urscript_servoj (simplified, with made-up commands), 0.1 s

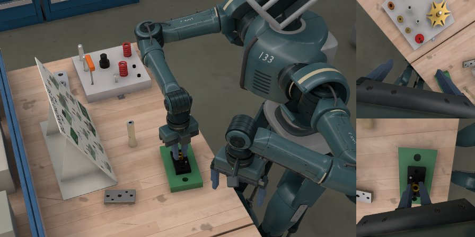R joints 83 13 -95 103 -98 85 -8, 369 19 69, -1 0 -100, -99 -15 1, 18. L joints 102 82 -81 121 -76 107 -98, 338 360 245, -1 -2 -100, 66 -75 1, 110. Torso joints 429. Base. Camera 769 1204 1343, -24 -70 -67, -94 34 -3
right: servoj([1.4551, 0.2280, -1.6651, 1.8009, -1.7027, 1.4786, -0.1384])
right: rq_move(212)
left: servoj([1.7845, 1.4375, -1.4134, 2.1061, -1.3336, 1.8643, -1.7150])
left: rq_move(0)
set_torso([0.429])
set_base([0.000, 0.000, 0.0000])

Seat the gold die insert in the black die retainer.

right: servoj([1.4468, 0.2246, -1.6728, 1.7962, -1.7124, 1.4713, -0.1382])
right: rq_move(227)
set_base([0.000, 0.000, 0.0001])
